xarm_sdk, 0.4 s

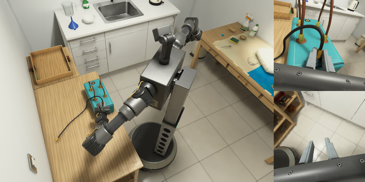R 170 -776 119, 64 9 -77, 15 -99 0, 30. L 415 220 143, 52 -78 -34, -83 -55 0, 15. Base. Camera -184 903 1428, 26 -57 -78, -89 -46 4
right.set_servo_cartesian([170.4, -775.7, 119.1, 179.9, -40.0, 8.6])
right.set_gripper_position(235)
left.set_servo_cartesian([414.6, 219.7, 143.5, -179.9, -70.4, -56.4])
left.set_gripper_position(120)
base.move(0.0, 0.0, 0.0)

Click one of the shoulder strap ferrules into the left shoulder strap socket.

right.set_servo_cartesian([170.7, -775.9, 118.9, 179.9, -40.0, 8.6])
left.set_servo_cartesian([413.9, 221.0, 144.6, -179.9, -70.5, -56.5])
left.set_gripper_position(235)
base.move(-0.3, 0.0, 0.0)
